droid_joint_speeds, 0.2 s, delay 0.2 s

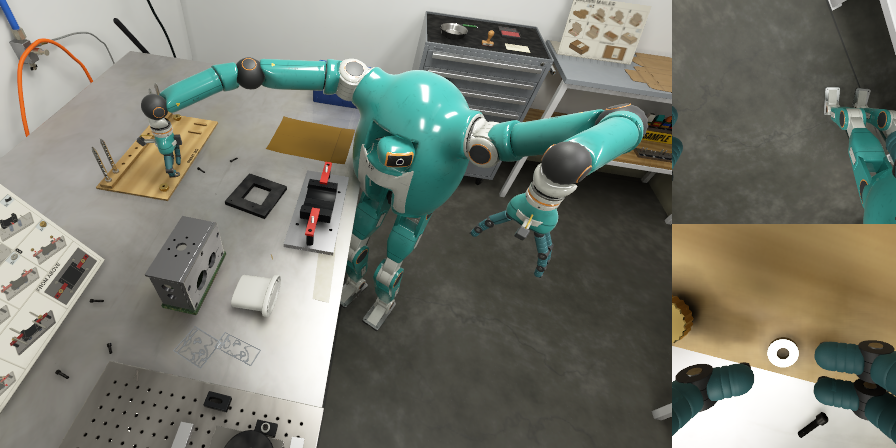R joints 86 68 -93 38 -68 80 -64, 539 -561 934, 0 0 -100, -64 -77 0, 33, tips 0 -26 130, 12 25 131, -12 25 131. L joints 2 129 17 94 -51 95 -75, 352 436 1193, 0 0 -100, 0 -100 0, 126, tips 0 75 145, 12 -74 147, -12 -74 147. Torso joints 483. Base. Camera 998 423 1804, -55 -37 -75, -63 77 8

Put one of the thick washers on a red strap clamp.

[-0.12, -0.06, 0.02, -0.04, 0.02, -0.10, -0.02, 0.74, 0.000, 0.000, 0.000, 0.000, 0.000, 0.000, 0.000, 0.000, 0.000, 0.01, -0.01, 0.00, 0.01, 0.00, 0.00, 0.00, 0.00, 0.000, 0.000, 0.000, 0.000, 0.000, 0.000, 0.000, 0.000, 0.000, 0.000, 0.000, 0.000, 0.00]
